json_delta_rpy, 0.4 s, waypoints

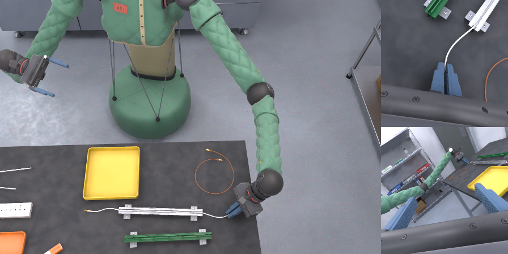R 616 -157 229, 20 98 -7, 92 -21 -33, 110. L 943 540 16, 31 -50 -81, -85 -53 0, 4. Camera 1416 432 1305, -53 -6 -84, -15 99 3

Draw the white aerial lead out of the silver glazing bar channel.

{"right": {"position": {"x": 0.1, "y": 0.3, "z": 0.1}, "rotation": {"roll": 0.1, "pitch": 0.0, "yaw": 0.0}}, "left": {"position": {"x": 1.0, "y": -41.0, "z": 42.2}, "rotation": {"roll": 0.2, "pitch": -0.1, "yaw": 0.1}, "grip": 0.00}}
